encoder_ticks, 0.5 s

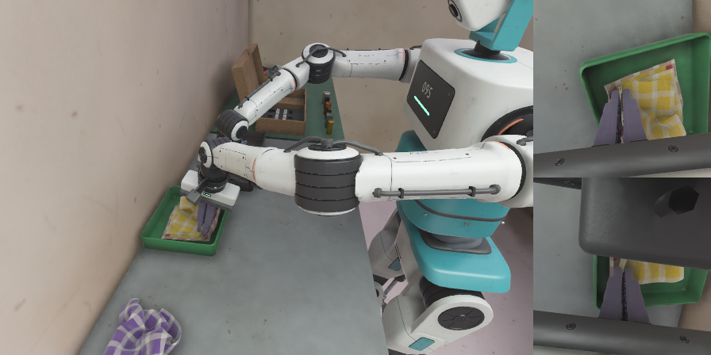R joints 90 2 -116 55 94 -61 -30, 612 -27 46, 22 0 -97, 97 -8 22, 3. L joints 87 13 -111 62 -89 58 137, 617 72 42, 22 -9 -97, 97 -7 23, 4. Torso joints 390. Base. Camera 408 623 624, 7 -81 -58, -99 -12 4
3069,2067,723,2676,3120,1359,1705,3,3043,2193,787,2751,1033,2706,3604,4,390,0,0,2048

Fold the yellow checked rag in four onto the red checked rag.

3084,2078,727,2704,3117,1352,1720,19,3056,2205,787,2779,1031,2712,3618,18,390,0,0,2048
